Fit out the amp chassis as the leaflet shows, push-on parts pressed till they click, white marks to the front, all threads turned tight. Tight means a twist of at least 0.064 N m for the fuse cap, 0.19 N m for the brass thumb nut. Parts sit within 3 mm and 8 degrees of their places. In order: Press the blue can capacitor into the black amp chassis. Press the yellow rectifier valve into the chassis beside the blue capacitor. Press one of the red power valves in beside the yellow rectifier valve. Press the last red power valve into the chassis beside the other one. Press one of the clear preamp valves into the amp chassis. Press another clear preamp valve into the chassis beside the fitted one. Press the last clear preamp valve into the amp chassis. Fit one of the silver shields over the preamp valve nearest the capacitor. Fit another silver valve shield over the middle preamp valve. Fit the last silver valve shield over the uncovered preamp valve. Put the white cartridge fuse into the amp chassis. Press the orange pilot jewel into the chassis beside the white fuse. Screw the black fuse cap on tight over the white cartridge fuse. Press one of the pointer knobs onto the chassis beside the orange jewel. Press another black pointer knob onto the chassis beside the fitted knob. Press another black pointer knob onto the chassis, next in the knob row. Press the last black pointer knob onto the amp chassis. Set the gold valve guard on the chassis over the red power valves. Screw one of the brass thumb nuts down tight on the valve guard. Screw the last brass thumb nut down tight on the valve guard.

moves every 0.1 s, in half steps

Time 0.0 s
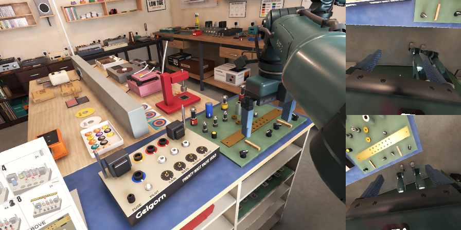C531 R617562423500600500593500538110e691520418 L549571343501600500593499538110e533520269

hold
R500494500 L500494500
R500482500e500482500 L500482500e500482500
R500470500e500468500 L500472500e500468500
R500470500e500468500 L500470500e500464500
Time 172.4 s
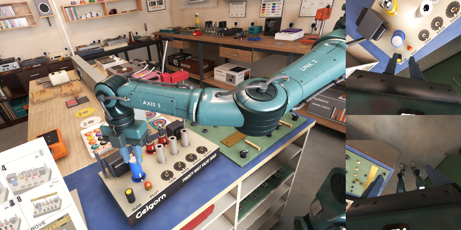C531 R681556455500600500598500478110e739514409 L463593351499600499596501474031e533545324

L580510577499436498500
L587518568502432499500e526524469
L589524556502432499500e524498464
L591528546502430499500e522488465
L583528537502436499500e518462464
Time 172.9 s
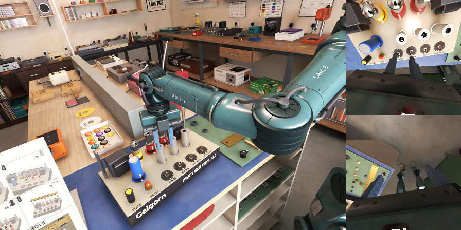C531 R681556455500600500598500478110e739514409 L485598367499600499594501533031e540548316

L576528531502440499500e507416469
L579528528502438499500e499386481
L589532526502434499500e500396494
L594534521504432498500e501420502
L595536521504430498500e496430512
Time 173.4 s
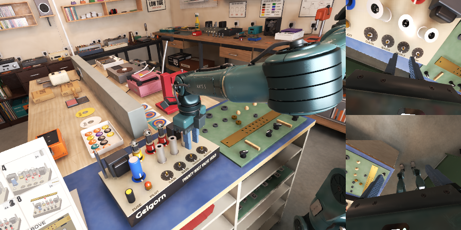C531 R681556455500600500598500478110e739514409 L507606374500600499561501579031e541525311

L597536520502432499500e490432524
L603540518502432499500e483434537
L605540517502436499500e477444553
L602538516503442501500e472458562
L600538516502448499500e467478566
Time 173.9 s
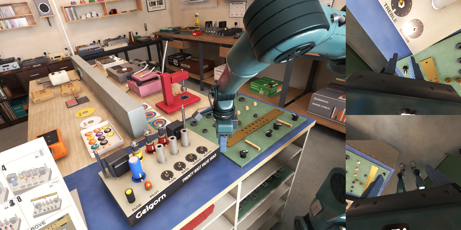C531 R681556455500600500598500478110e739514409 L534616378499600500507500600031e536510323

L600536516502454499500e466510558
L582534515502468499500e472538536
L557528513502484499500
L532518508
hold
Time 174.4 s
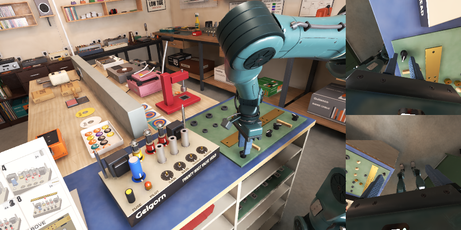C531 R681556455500600500598500479110e739514409 L553624381500600501484499599031e529516332

hold
hold
L500508500499504498500
L501518502499506498500
L501528502
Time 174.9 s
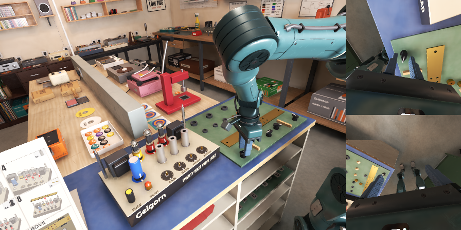C531 R681556455500600500598500478110e739514409 L553626382501600500486500599031e528517334

L501532502
L500522500
L500508500
hold
L500500500500500500476
hold
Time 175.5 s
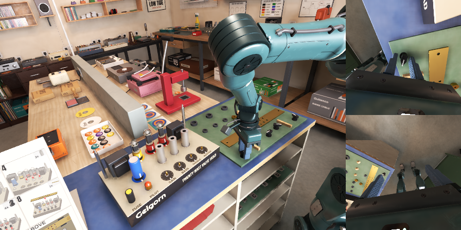C531 R681556455500600500598500478110e739514409 L553630382501600500486500599029e526520337

hold
hold
hold
hold
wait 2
L498480501
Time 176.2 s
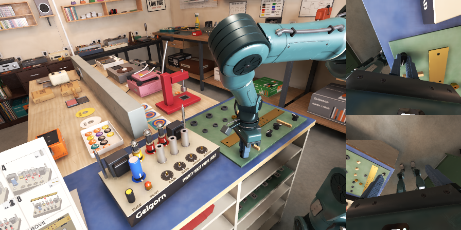C531 R681556455500600500598500478110e739514409 L553630382501600500486500599014e526520337

L494458500500504500500
L473438498498512501500e523448467
L446430496498522501500e532434463
L423438491499532498500e535432470
L407452485500538500500e533442475
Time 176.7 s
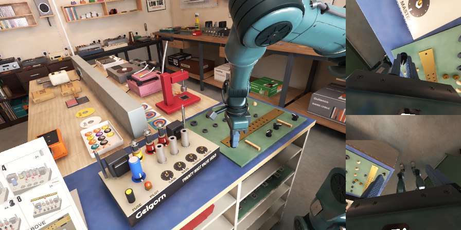C531 R681556455500600500598500478110e739514409 L543615381501600499501501600014e533506329

L402466478500542500500e526462480
L399474471498546501500e521480478
L398480465498548501500
L399484460501548502500
L399488456500548500500e505508485
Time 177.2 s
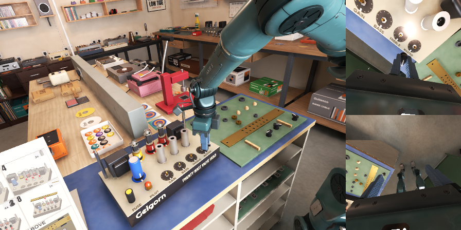C531 R681556455500600500598500479110e739514409 L517609373500600499540501592014e538502323

L403492454498548501500e500508494
L403494454499546503500e496516495
L404496453499542503500e495534487
L406500453501536502500
L413504458500528500500
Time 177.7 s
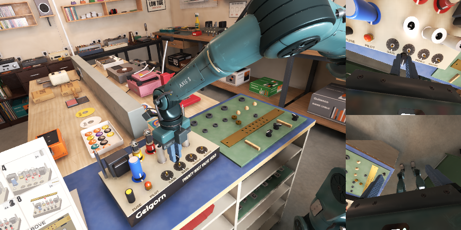C531 R681556455500600500598500478110e739514409 L489608360500600500573500568014e537509320

L436512471498518501500
L460518482
L484514492
hold
L500500500500502500500
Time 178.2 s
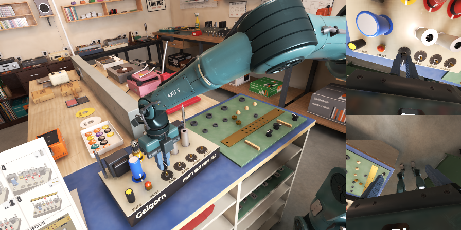C531 R681556455500600500598500478110e739514409 L481610357499600499577502564014e535515322

hold
hold
L501502502
L503504501502498499500
L504508500
L506510498502498499500
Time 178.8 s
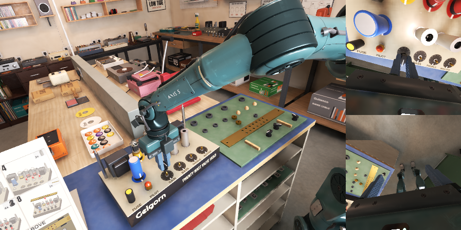C531 R681556455500600500598500478110e739514409 L481611357500600500577501564014e535515321

L506512498501498497500
L504512498
L500512500
L500512500
L500512500
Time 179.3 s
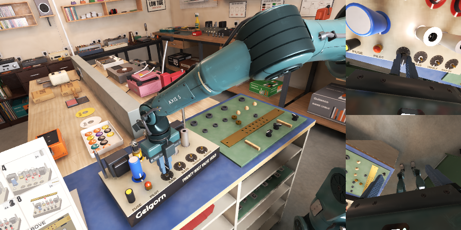C531 R681556455500600500598500479110e739514409 L482614357501600500576499565014e534517322

L500512500
L501512502
L499512503
L499512503
L501512502
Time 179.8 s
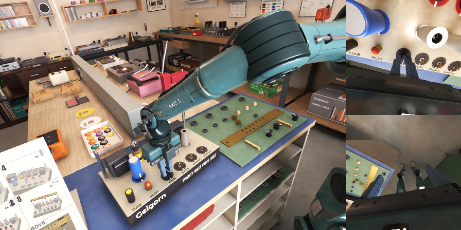C531 R681556455500600500598500479110e739514409 L482617356501600500576500565014e533519322

L501514502
L501518502
L501524502
L498502501500500500500
hold
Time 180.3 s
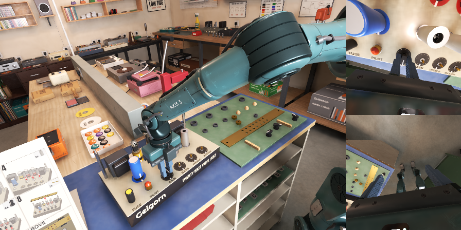C531 R681556455500600500598500478110e739514409 L482618356500600500576500565014e534519322

hold
hold
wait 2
L499498503
L499496503
hold
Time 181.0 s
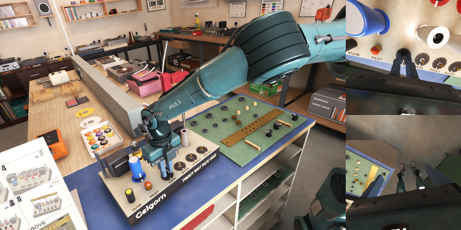C531 R681556455500600500598500479110e739514409 L482618356500600500576500565014e534519322

hold
L499498503500500500510
L499500503500500500508
hold
hold
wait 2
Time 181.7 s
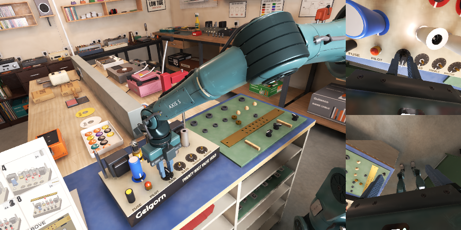C531 R681556455500600500598500478110e739514409 L482618357500600500576500565022e533519322

hold
L502476499
L505452502500502500500
L526438515500508500500
L551440533500516500508
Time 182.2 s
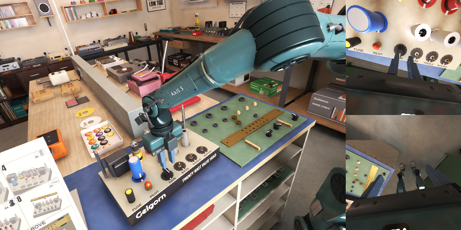C531 R681556455500600500598500478110e739514409 L486608359500600500579500562022e536514321

L573460550500526500500
L586488561500536500500
L591504568500544500500
L591510568500548500500
L591514568500554500500
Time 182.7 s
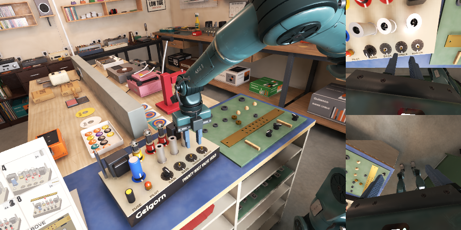C531 R681556455500600500598500478110e739514409 L509606375500600500596500530030e538505322

L593518567499558498500
L595518566499560498500e476508536
L593520565500560500500
L596520564502562499500
L596520559500562500500
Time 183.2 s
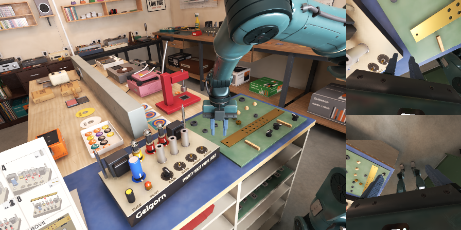C531 R681556455500600500598500478110e739514409 L534611392500600500597500474030e531506333

L597522555500560500500e467530566
L600522553500560500500e467540572
L602522551500556500500
L604524545499554498500
L606524540499550498500
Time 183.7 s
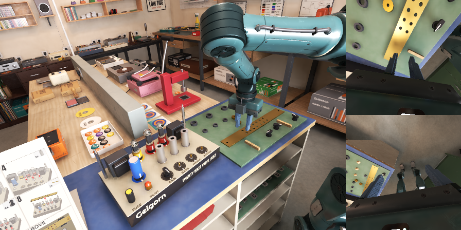C531 R681556455500600500598500478110e739514409 L561616404500600499571499429030e523516354

L609524532500546500500
L610524523502540499500
L604524515500532500500
L580520505500520500500
L554518499
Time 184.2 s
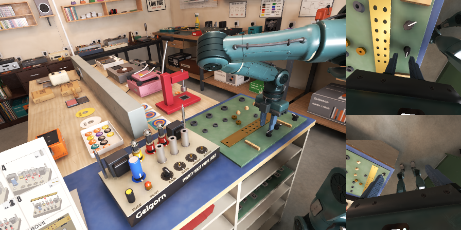C531 R681556455500600500598500478110e739514409 L586622409500600500548500412030e524532380

L526510495
hold
L500500500
hold
hold
L497512499
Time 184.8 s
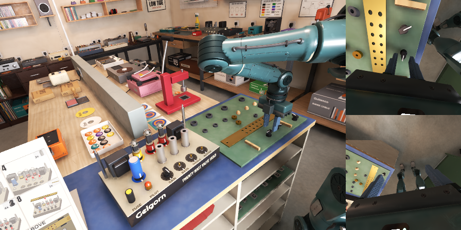C531 R681556455500600500598500479110e739514409 L588623408500600500548500412030e525534384

L497524497499500498500
L497532499
L500534500
L500522500
hold
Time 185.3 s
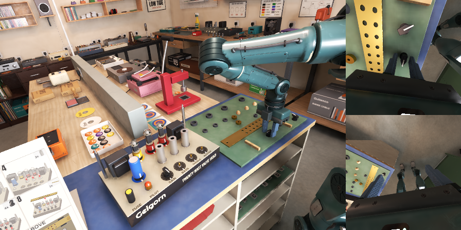C531 R681556455500600500598500478110e739514409 L587630408501600499548499412030e525537386

L500500500
L500500500500500500476
hold
hold
hold
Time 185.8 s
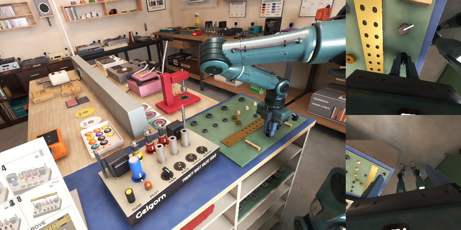C531 R681556455500600500598500478110e739514409 L587630408501600499548499412014e525537386

hold
hold
L494484500
L481468497500496500500
L448464489500486500500
L418468480500472500500
